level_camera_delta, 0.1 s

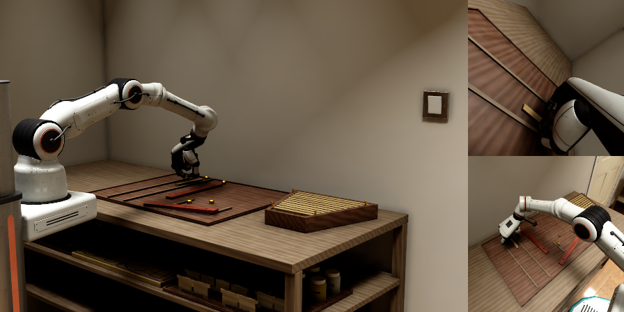R -188 564 2620, 13 98 14, -72 0 69, 5, tips 24 48 155, 25 86 157, 9 62 105, -14 57 93, -30 56 84. Base. Camera 1414, 0 18 98, 100 0 0

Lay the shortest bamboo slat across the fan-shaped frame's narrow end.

R502508498500501500499t500500500i500500500m500500501r500501500l500500500
